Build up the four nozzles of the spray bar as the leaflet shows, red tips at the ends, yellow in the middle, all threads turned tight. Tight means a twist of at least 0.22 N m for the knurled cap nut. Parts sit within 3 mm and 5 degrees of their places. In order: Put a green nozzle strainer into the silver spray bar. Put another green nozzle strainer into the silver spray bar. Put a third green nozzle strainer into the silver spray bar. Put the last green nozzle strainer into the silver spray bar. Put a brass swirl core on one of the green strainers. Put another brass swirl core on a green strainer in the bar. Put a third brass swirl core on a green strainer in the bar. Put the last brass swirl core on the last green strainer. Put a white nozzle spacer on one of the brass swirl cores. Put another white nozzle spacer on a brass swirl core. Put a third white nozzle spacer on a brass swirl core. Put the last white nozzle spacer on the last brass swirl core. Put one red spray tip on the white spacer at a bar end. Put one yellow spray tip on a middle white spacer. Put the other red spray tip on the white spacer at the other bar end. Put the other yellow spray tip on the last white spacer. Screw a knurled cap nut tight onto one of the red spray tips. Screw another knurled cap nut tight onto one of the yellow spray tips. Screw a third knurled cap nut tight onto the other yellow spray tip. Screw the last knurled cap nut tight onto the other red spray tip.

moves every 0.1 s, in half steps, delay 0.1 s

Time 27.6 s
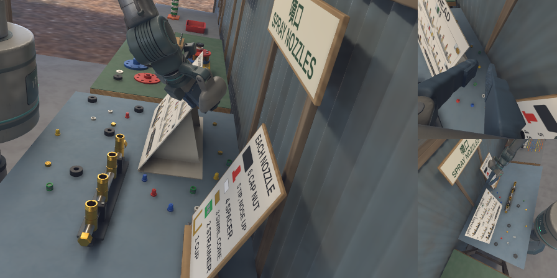C528 R514595456552570549574492433020e425479457

R502618495499534498500
R497620497500534500500
R496620500500532500500
R496620500498528501500
R493616499498526501500
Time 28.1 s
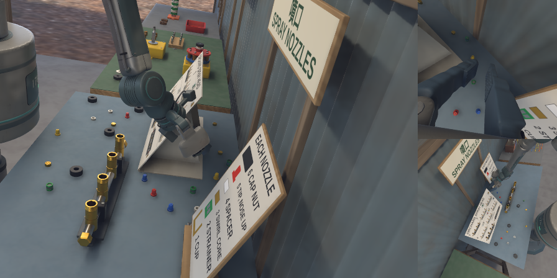C528 R517624454564569533552492415020e435496455

R493596499498520501500
R493570499500514500500
R496536500500508500500
hold
hold
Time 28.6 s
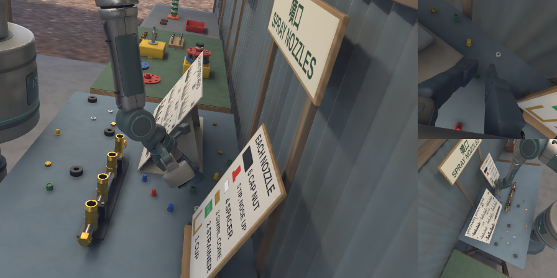C528 R517646454568569523538493408020e441512455

R495498503
R497500503
R501512506
R504524509
R503530507
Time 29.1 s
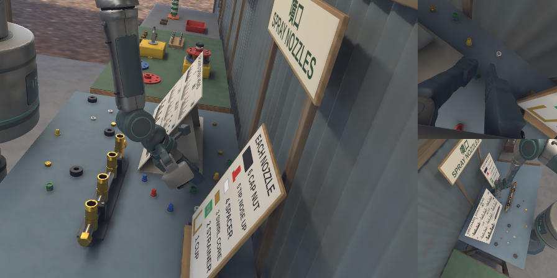C528 R517647454568569523538493408020e442513455

R503526505
R499522503
R496514502
R498508501
R498504501
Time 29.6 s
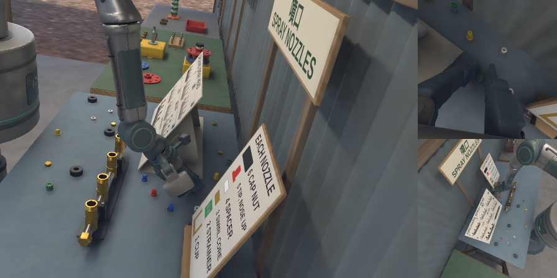C528 R517654455568570523538493408020e443519455

hold
hold
R496496502500500500492
hold
hold
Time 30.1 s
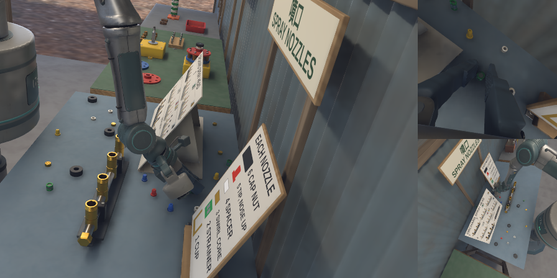C528 R517655455568569523538493408020e444520455

R498498501499500498494
hold
hold
hold
hold
R496478502
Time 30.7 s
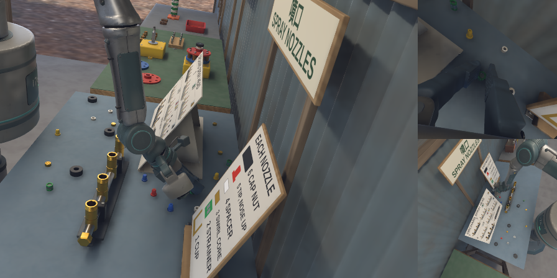C528 R517655455569569523538492408015e444520455

R490458502498498501500
R472434502498496501500
R449428504500494500500
R434430504500492500500
R427438503500490500500
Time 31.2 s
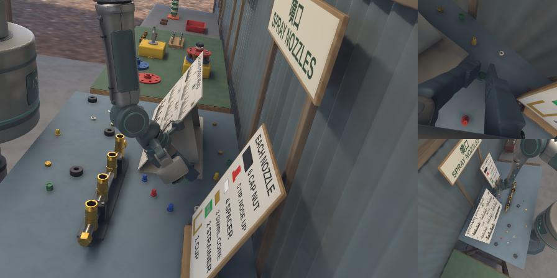C528 R511642455568569524540492409015e440509455

R423446505499488498500
R420450504499488498500
R418452505500490500500
R417452506500490500500
R409452504500488500500
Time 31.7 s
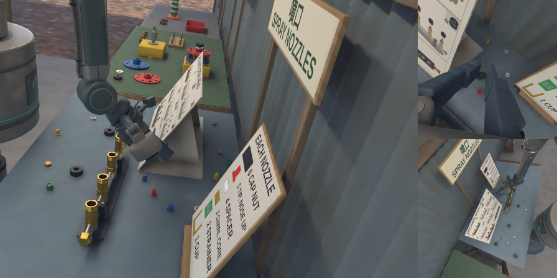C528 R491629456566569529548490413015e431493450

R405454504499488498500
R402458503499488498500
R405466504500490500500
R425484504500492500500
R449502504500494500500
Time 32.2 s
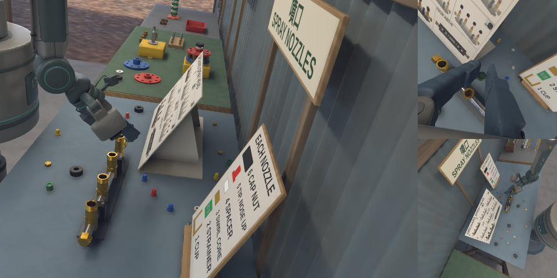C528 R468619456564569534555489417015e418481444

R475508503
hold
hold
R496498502
R496500500
R490512493
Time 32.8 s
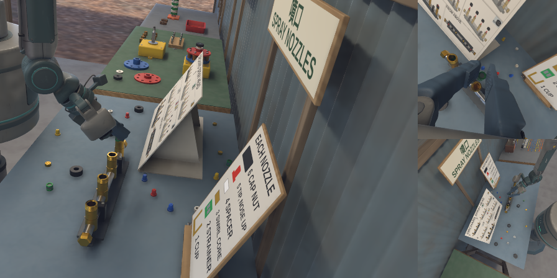C528 R464621457563569535557489419015e415482441

R485526487
R483534486
R486534489
R491526495
R496520500
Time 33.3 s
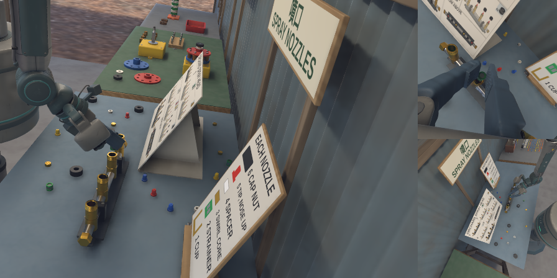C528 R461627454563569535557489419015e416488436

R499512503
R499508503
R498504501
hold
hold
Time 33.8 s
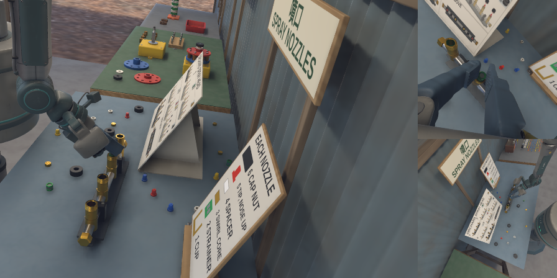C528 R461631454563569535557489419015e417492434

hold
R498498501500500500510
R498498501500500500506
hold
hold
R497498503
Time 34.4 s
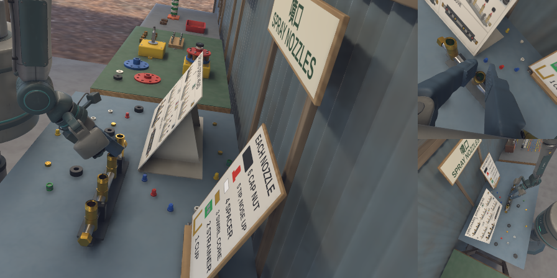C528 R461631453563569535557489419021e417492434

hold
hold
hold
R500478500
R494462496
R468462488500498500500
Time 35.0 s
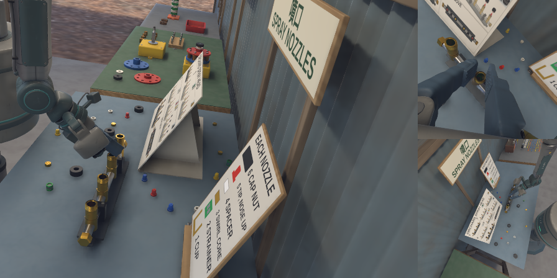C528 R461630454563569535557489419021e417491434

R437480478
R417506468501496502500
R409530465503496501500
R408546468503494501500
R409552470503494501500
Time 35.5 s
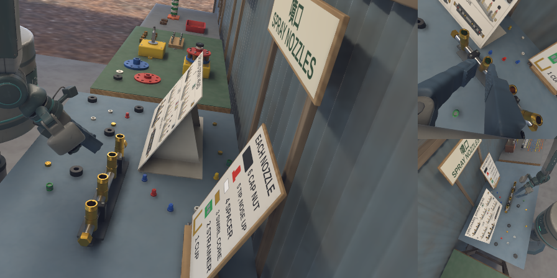C528 R446629447562569537559490420021e405489426

R416554471502496504500
R424556474502496504500
R446552483
R465544492
R486524498
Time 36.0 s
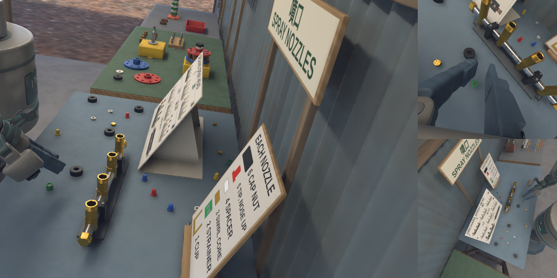C528 R426643440560569541562492422021e390503410

R494508501
hold
hold
R500510500
R498524501
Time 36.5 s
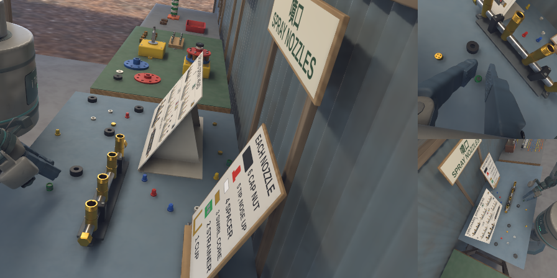C528 R425646440559570541562492422021e388506408

R498530501500498500500
R498528501
R498522501
R497516503
R499508503
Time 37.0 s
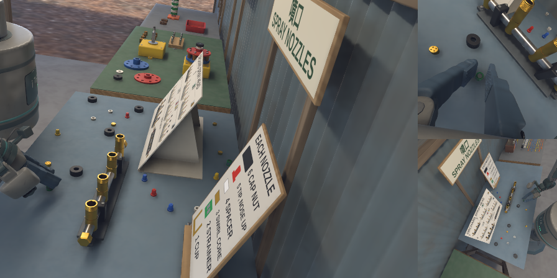C528 R425653439559570541563493423021e389513406

R498504501
R498502501
hold
hold
R498498501500500500491
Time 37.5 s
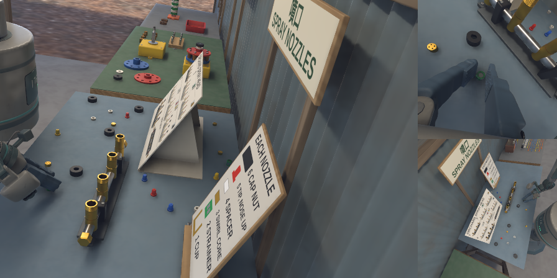C528 R425655439559570541563493423021e390515406

hold
hold
R499496503500500500495
hold
hold
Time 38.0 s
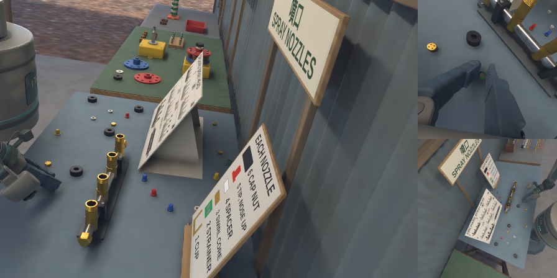C528 R425655439559570541563493423015e390515406

hold
R498478501
R504454500499502498500
R524428495
R547416492499504498500
